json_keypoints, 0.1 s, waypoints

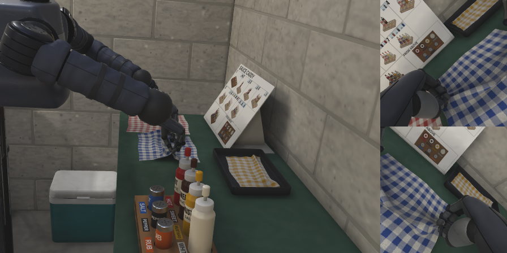R 466 129 40, 2 0 -100, 99 11 2, 0, tips 15 46 121, 23 57 124, 6 51 123, -11 42 56, -22 42 51. L 466 338 38, 2 -1 -100, -99 10 -2, 0, tips 14 -50 121, 21 -56 125, 4 -53 123, -13 -51 122, -28 -53 109. Base. Camera 300 -1231 605, 15 93 -33, 99 -13 9
{"right": {"points": [463.2, 128.3, 159.8, 456.1, 127.6, 39.6, 476.0, 129.8, 40.1], "thumb": [15.0, 46.1, 121.2], "index": [22.9, 56.5, 124.4], "middle": [5.6, 51.4, 122.6], "ring": [-10.5, 42.5, 56.0], "little": [-22.1, 41.7, 51.0]}, "left": {"points": [463.3, 339.5, 158.1, 456.1, 339.5, 37.9, 476.0, 337.5, 38.4], "thumb": [14.3, -49.9, 120.6], "index": [20.5, -56.4, 125.0], "middle": [3.6, -52.6, 123.3], "ring": [-12.6, -50.7, 121.9], "little": [-28.1, -53.5, 109.2]}, "base": [0.0, 0.0, 0.000]}

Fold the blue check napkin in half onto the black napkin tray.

{"right": {"points": [463.6, 128.3, 159.9, 456.3, 127.8, 39.7, 476.1, 130.0, 40.2], "thumb": [16.7, 56.4, 116.5], "index": [22.2, 49.8, 122.2], "middle": [5.3, 48.9, 120.9], "ring": [-9.8, 42.0, 56.6], "little": [-21.4, 41.0, 51.2]}, "left": {"points": [463.2, 338.9, 158.9, 455.1, 339.1, 38.7, 474.9, 337.0, 39.0], "thumb": [16.7, -57.8, 116.8], "index": [20.8, -47.2, 121.4], "middle": [4.0, -52.1, 122.8], "ring": [-12.6, -51.1, 121.9], "little": [-28.0, -53.4, 109.2]}, "base": [-0.2, 0.0, 0.001]}
